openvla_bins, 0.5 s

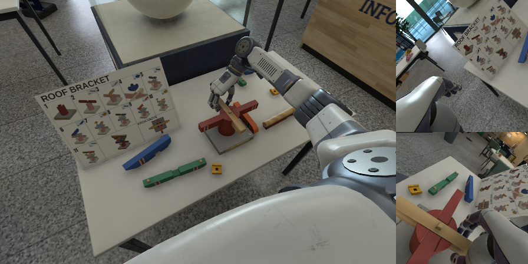R 95 -106 781, 4 62 78, -88 39 -26, 35, tips 15 22 124, 23 72 126, 6 71 125, -10 41 61, -21 39 54. L -488 147 376, 0 58 82, 15 81 -57, 96, tips 15 12 123, 21 -106 124, 4 -106 125, -13 -107 122, -28 -104 102. Base. Camera 1436, 0 -58 -82

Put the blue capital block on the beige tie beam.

128 112 106 128 130 131 115 128 124 128 128 133 128 128 133 128 128 128 129 128 128 129 128 128 128 128 128 128 255 128 128 128 128 128 128 128 128 128 128 128 128 128 128 128 128 128 128
